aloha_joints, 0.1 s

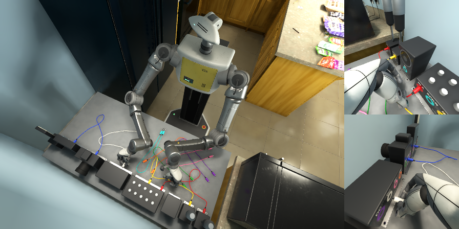R joints 39 26 -49 80 11 -90 149, 742 -221 47, 47 23 -85, 4 -97 -24, 0, tips 18 41 122, 19 63 123, 7 50 65, -11 48 58. L joints 40 14 -43 86 4 -99 134, 719 100 107, 38 -33 -86, -25 -94 24, 10, tips 17 -32 122, 18 -70 123, 7 -47 80, -11 -43 71. Torso joints 826. Base. Camera 837 135 1229, -44 -17 -88, -43 90 4
[0.694, 0.250, -0.753, 1.506, 0.079, -1.726, 2.340, 0.10, 0.017, -0.032, 0.122, 0.018, -0.070, 0.123, 0.007, -0.047, 0.080, -0.011, -0.043, 0.071, 0.687, 0.446, -0.861, 1.390, 0.200, -1.566, 2.595, 0.00, 0.018, 0.041, 0.122, 0.019, 0.063, 0.123, 0.007, 0.050, 0.065, -0.011, 0.048, 0.058, 0.826, 0.000, 0.000, 0.000]

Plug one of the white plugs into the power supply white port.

[0.694, 0.250, -0.753, 1.507, 0.078, -1.726, 2.340, 0.09, 0.017, -0.033, 0.122, 0.018, -0.070, 0.123, 0.007, -0.047, 0.080, -0.011, -0.043, 0.070, 0.701, 0.452, -0.858, 1.382, 0.228, -1.552, 2.551, 0.00, 0.020, 0.059, 0.113, 0.023, 0.043, 0.113, 0.007, 0.049, 0.067, -0.011, 0.047, 0.059, 0.826, 0.000, 0.000, 0.000]
